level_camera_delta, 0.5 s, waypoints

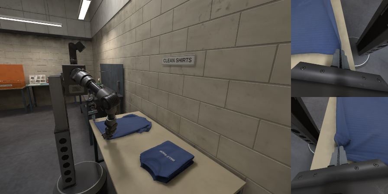R -365 688 1152, -38 71 59, 69 -21 69, 3. L -631 682 1533, 31 71 -64, -95 21 -23, 3. Base. Camera 722, 0 24 97, 100 -2 0

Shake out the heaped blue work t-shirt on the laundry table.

R490506494498498500497 L488513495501501502502 B500500500
